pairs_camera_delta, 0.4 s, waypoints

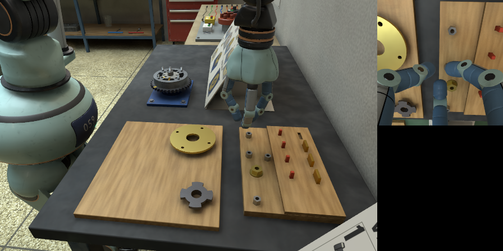R 116 -17 537, 1 83 56, 81 32 -49, 16, tips 0 -16 147, 14 8 147, -14 8 147. Base. Camera 1246, -3 -82 -57

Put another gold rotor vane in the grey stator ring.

position x=+121 y=+30 z=-9 rotation rx=+0.4 ry=+0.7 rz=-0.1 grip=+1 thumb thumb_x=+0 thumb_y=+0 thumb_z=+0 index index_x=+0 index_y=+0 index_z=+0 middle middle_x=+1 middle_y=-1 middle_z=+0 | base forward=+0 left=+0 turn_left=+0.0
